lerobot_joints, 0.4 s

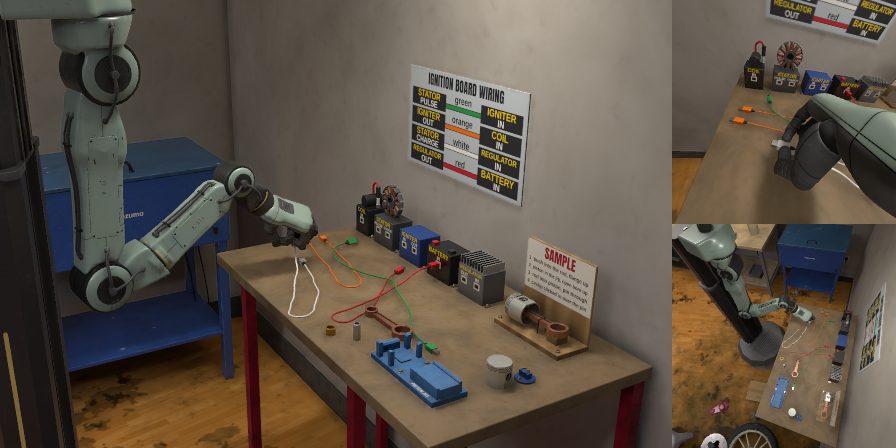R joints -27 -11 134 -2 -79 38, 452 220 39, 5 40 -92, 100 -6 2, 0, tips 21 43 128, 25 71 130, 8 54 76, -13 51 67. Torso joints 564. Base. Camera 217 -1505 734, 18 92 -35, 98 -19 0
{"j1.pos": -26.6, "j2.pos": -11.2, "j3.pos": 133.7, "j4.pos": -2.1, "j5.pos": -78.6, "j6.pos": 37.5, "grip.pos": 0, "thumb_x.pos": 21.3, "thumb_y.pos": 43.3, "thumb_z.pos": 127.8, "index_x.pos": 24.7, "index_y.pos": 70.5, "index_z.pos": 130.5, "middle_x.pos": 8.2, "middle_y.pos": 53.6, "middle_z.pos": 75.8, "ring_x.pos": -13.4, "ring_y.pos": 51.1, "ring_z.pos": 67.1, "t1.pos": 564.4, "forward.pos": 0.0, "left.pos": 0.0, "turn_left.pos": 0.0}

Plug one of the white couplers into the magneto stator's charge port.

{"j1.pos": -32.3, "j2.pos": -4.0, "j3.pos": 129.1, "j4.pos": -18.1, "j5.pos": -84.6, "j6.pos": 56.6, "grip.pos": 0, "thumb_x.pos": 24.7, "thumb_y.pos": 62.3, "thumb_z.pos": 117.2, "index_x.pos": 28.5, "index_y.pos": 50.5, "index_z.pos": 117.4, "middle_x.pos": 8.2, "middle_y.pos": 53.6, "middle_z.pos": 75.7, "ring_x.pos": -13.4, "ring_y.pos": 50.7, "ring_z.pos": 67.4, "t1.pos": 564.4, "forward.pos": 0.0, "left.pos": 0.0, "turn_left.pos": 0.0}
